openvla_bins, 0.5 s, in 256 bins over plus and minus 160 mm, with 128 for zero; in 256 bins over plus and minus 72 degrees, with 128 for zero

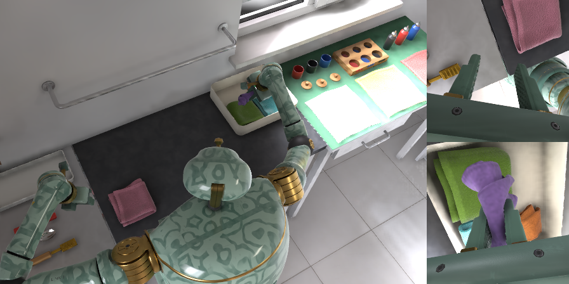R 155 -194 1708, -29 26 92, -46 -88 10, 16. L -424 194 1339, 10 33 94, 99 1 -11, 45. Base. Camera 1451, 6 -56 -83

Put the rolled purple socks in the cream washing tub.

129 138 144 128 128 128 32 128 128 128 128 128 128 104 128 128 128
